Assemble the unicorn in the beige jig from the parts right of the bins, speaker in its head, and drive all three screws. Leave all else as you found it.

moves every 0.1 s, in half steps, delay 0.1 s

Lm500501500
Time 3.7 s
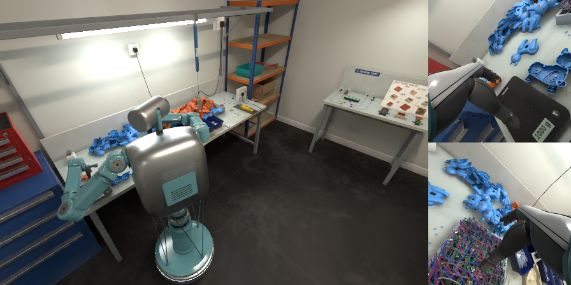C536 R376722570500600500448500585096t515488623i521606624m504606625e457688574 L292744486500600500552500415096t515512623i521394624m504394625e325713398

R518500504500492500500 L504500504500506500500t500494501i500506501m500506500
R545500512502480500500 L507500511498518500500t500489501i500511501m500512500
R569502519502472500500 L513500515498528500500t500492501i500512501m500512500
R582502522500466498500 L516500518498532502500t500494500i500505500m500505500
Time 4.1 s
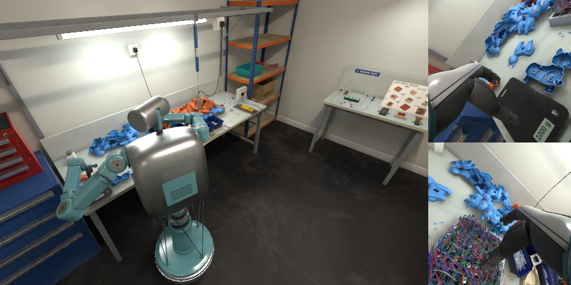C536 R382722572500600501440499580096t515488623i521606624m504606625e463688575 L293744488500600499544499410087t515504624i521403626m504402625e324712399

R586500522500462498500 L516498520498534502500t500499500i500499500
R588500522502462498500 L516498520498534500500t500484501i500509501m500505500
R588502524502462498500e622482484 L516500520498534500500t500497500i500502500m500503500
R588502524502462498500 L516500520498536500500t500487501i500508501m500505500
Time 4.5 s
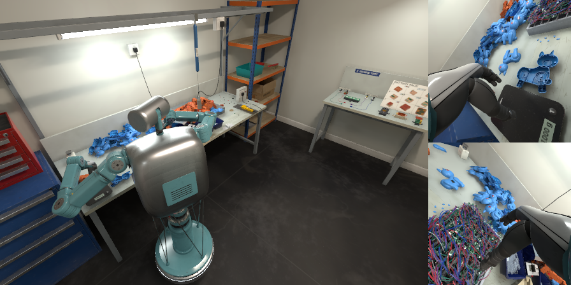C536 R403723577501600503418499558096t515488623i521606624m504606625e494686575 L297744492499600497518498402069t515493625i521411626m504409625e319707401

R588500524502462500500 L516500520498536500500t500505499i500497499m500499500
R586500522500462500500 L516500520498536500500m500499500
R586502524500462498500 L516500518496534500500
R588502524502462498500 L516500518496534500500
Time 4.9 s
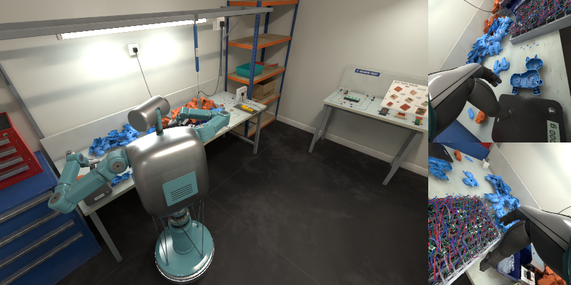C536 R422723582500600504405499533096t515488623i521606624m504606625e517682566 L300744496498600496491496400074t515497624i521409625m504408625e314703406

R588502524502462498500 L518502520498536500500
R588500524502462498500 L518504524498536502500
R588500524502462498500 L523518528498534502500
R588502522502462498500 L529534535498534500500
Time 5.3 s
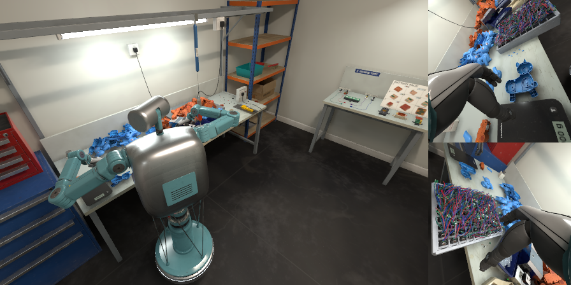C536 R441723587499600506400499506096t515488623i521606624m504606625e530677556 L305746501496600495465493406075t515498624i521408625m504408625e311705413

R586502522502462498500 L534552541498532500500
R586502522502460498500 L538562546498528500500
R588502524502460498500 L532556539498520500500
R588502524502462498500 L524540526500514500500
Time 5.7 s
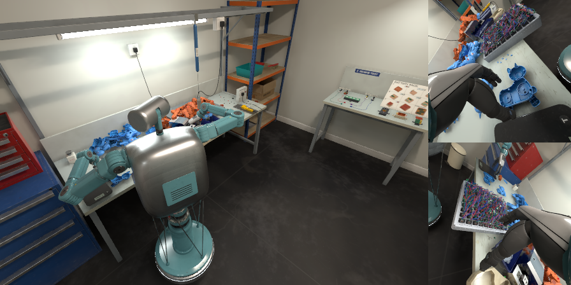C536 R460723592498600507403500477096t515488623i521606624m504606625e535674550 L312758510495600494447492416075t515498624i521408625m504408625e312714425

R588502522502462498500 L513522513
R586500522502462498500 L506508505500502500500
R586500524502462498500
R588502524502460498500 L498500500
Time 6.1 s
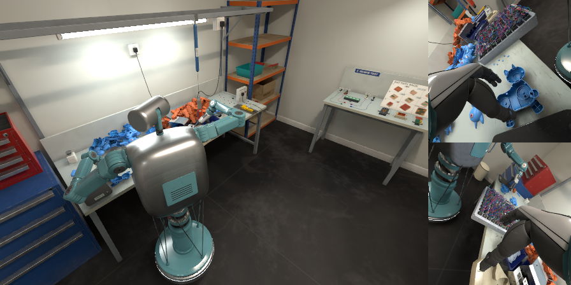C536 R476723597496600508411500455096t515488623i521606624m504606625e536673549 L314760512495600494444492417075t515498624i521408625m504408625e313716427

R586504522502462496500
R580502522502464496500
R567502518502470496500
R545502512502480498500
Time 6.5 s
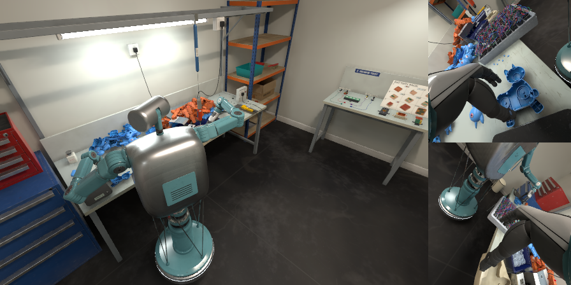C536 R494723601495600508426501433096t515488623i521606624m504606625e535675551 L313760512495600494444492417075t515498624i521408625m504408625e313716427

R523502508502488498500
hold
R502500500
R500500500
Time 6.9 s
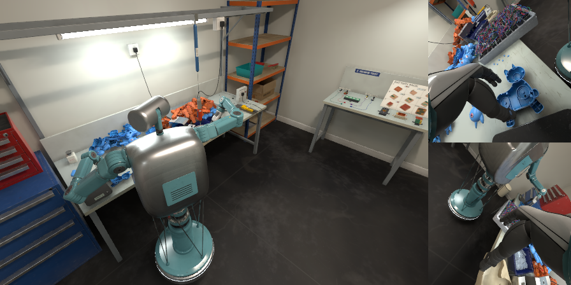C536 R499723603495599508432502427096t515488623i521606624m504606625e533675552 L313760512495600494444492417075t515498624i521408625m504408625e313716427

hold
hold
L500504500t500498500i500501500m500501500
L500520500t500494500i500505500m500505500
L502538498t500494500i500506500
